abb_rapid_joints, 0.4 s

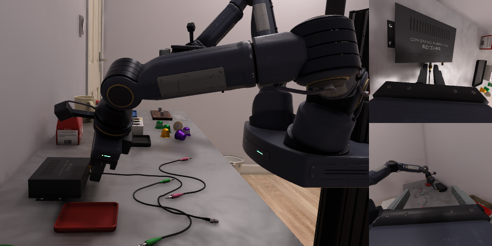R joints 26 8 6 128 78 70 38, 397 -120 1074, 40 91 -7, 92 -40 1, 110. L joints 49 64 60 73 133 -57 10, 607 274 825, 25 -48 -84, 0 -87 49, 14. Torso joints 468. Camera 537 958 1058, -15 -97 -18, -99 14 6
T_ROB_R: MoveAbsJ [25.8,7.9,6.0,128.4,77.5,69.6,38.1], vmax, fine, tool0;
T_ROB_R: g_MoveTo 110.0;
T_ROB_L: MoveAbsJ [49.2,63.6,60.4,73.4,132.6,-56.8,9.6], vmax, fine, tool0;
T_ROB_L: g_MoveTo 14.4;
Set_torso [467.7];

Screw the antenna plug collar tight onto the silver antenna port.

T_ROB_R: MoveAbsJ [25.9,8.3,5.9,128.6,77.6,69.6,37.5], vmax, fine, tool0;
T_ROB_L: MoveAbsJ [56.5,77.8,72.8,63.0,144.3,-66.0,-3.3], vmax, fine, tool0;
Set_torso [470.1];
